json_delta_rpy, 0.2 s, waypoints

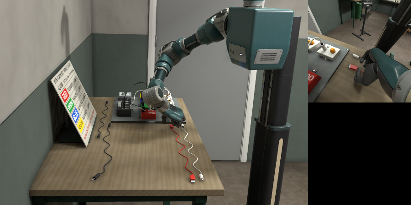R 265 -236 12, -8 -46 -89, -99 16 0, 12, tips 17 28 106, 17 66 108, 6 44 75, -10 40 66, -21 39 59. Base. Camera 774 1261 591, -26 -92 -29, -97 26 3

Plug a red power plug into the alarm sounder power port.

{"arm": {"position": {"x": -4.8, "y": -13.2, "z": -15.9}, "rotation": {"roll": 0.2, "pitch": -0.3, "yaw": 1.5}, "grip": 0.12, "thumb": {"thumb_x": -0.5, "thumb_y": 0.3, "thumb_z": 0.3}, "index": {"index_x": -0.1, "index_y": 0.0, "index_z": -0.1}, "middle": {"middle_x": 0.0, "middle_y": 0.0, "middle_z": 0.2}, "ring": {"ring_x": 0.0, "ring_y": 0.0, "ring_z": 0.2}, "little": {"little_x": 0.3, "little_y": 0.1, "little_z": -0.5}}, "base": {"forward": -0.2, "left": 0.1, "turn_left": 0.0}}
